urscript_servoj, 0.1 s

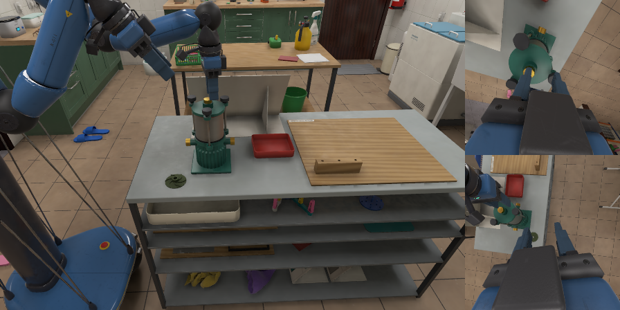R joints -18 23 123 0 -110 0, 569 -61 450, 54 17 -82, 30 -95 0, 49. L joints -8 42 64 0 -106 20, 661 134 302, 0 0 -100, 21 -98 0, 43. Torso joints 831. Base. Camera 729 -718 682, -1 80 -59, 100 0 -1
servoj([-0.3081, 0.3944, 2.1388, -0.0051, -1.9267, 0.0012]) # right
rq_move(123) # right
servoj([-0.1391, 0.7377, 1.1213, 0.0042, -1.8566, 0.3559]) # left
rq_move(137) # left
set_torso([0.831])
set_base([0.000, 0.000, 0.0000])

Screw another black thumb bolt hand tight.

servoj([-0.3077, 0.3939, 2.1397, -0.0049, -1.9269, 0.0010]) # right
servoj([-0.1736, 0.7139, 1.1451, 0.0028, -1.8551, 0.8349]) # left
set_base([0.000, 0.000, -0.0001])
